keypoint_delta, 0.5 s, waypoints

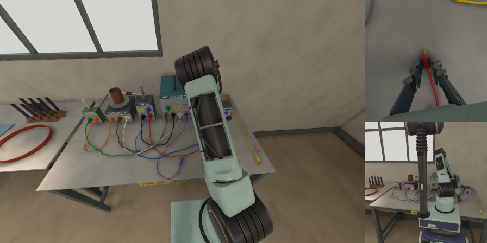R 258 676 522, 36 91 23, 54 0 -84, 23. Base. Head -4 46. Camera 1481, 0 72 70, 100 0 0

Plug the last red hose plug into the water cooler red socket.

R500500500513500480488500520 B500500500 E501500
